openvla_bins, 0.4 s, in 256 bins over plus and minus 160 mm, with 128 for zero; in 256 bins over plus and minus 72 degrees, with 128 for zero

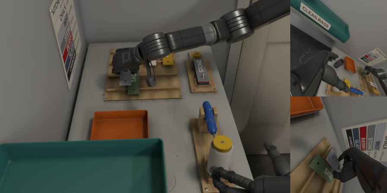R -69 -86 1118, 1 22 97, -100 3 0, 21, tips 15 22 124, 15 71 125, 7 44 67, -9 40 60, -21 40 54. L 185 120 597, -29 -33 90, 90 -41 14, 96, tips 15 12 123, 21 -106 124, 4 -106 125, -13 -107 122, -28 -104 102. Base. Camera 721, -3 -75 -66

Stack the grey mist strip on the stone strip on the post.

196 111 128 128 128 128 16 128 128 128 128 128 128 128 128 126 128 129 126 128 128 127 128 128 128 128 128 128 255 128 128 128 128 128 128 128 128 128 128 128 128 128 128 128 128 128 128
